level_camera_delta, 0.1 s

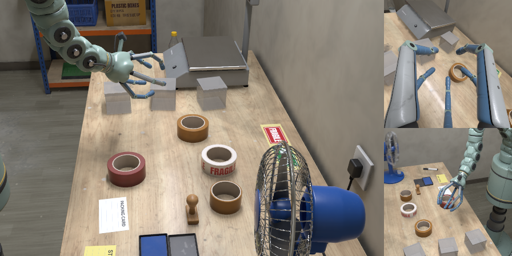R -113 645 1253, 60 54 59, 34 49 -80, 78, tips 0 -49 192, 41 -13 192, 25 35 192, -25 35 192, -41 -13 192. Camera 849, 1 55 83, 100 -2 0

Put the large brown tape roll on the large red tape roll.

R515520483501515511490t500503500i499500500m500500499r500500499l500500499
